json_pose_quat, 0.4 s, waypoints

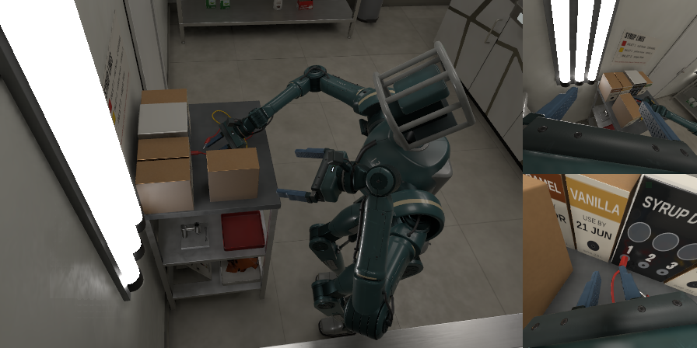R 628 -194 78, 78 29 -55, 54 -76 37, 33. L 386 224 471, 84 -37 -40, -36 -93 10, 110. Base. Camera 481 812 1178, -3 -63 -77, -100 -2 5
{"right": {"position": [0.628, -0.194, 0.078], "rotation": [0.026, 0.809, 0.347, 0.474], "gripper": 0.033}, "left": {"position": [0.386, 0.224, 0.471], "rotation": [0.142, 0.828, -0.126, 0.528], "gripper": 0.110}, "base": [0.000, 0.000, 0.000]}

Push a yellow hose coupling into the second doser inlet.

{"right": {"position": [0.564, -0.198, 0.080], "rotation": [-0.046, 0.707, 0.550, 0.443]}, "base": [0.000, 0.000, 0.001]}
